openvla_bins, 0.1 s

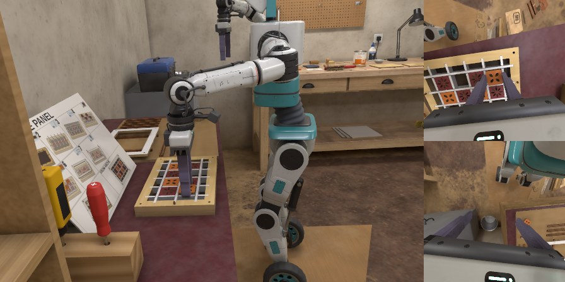R 71 -436 1637, 5 94 35, -23 35 -91, 128. L -67 122 850, 5 93 35, -3 35 -94, 43. Base. Camera 450, -5 -94 -35

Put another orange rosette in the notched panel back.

128 128 128 128 128 128 255 128 128 128 128 128 128 106 128 128 128
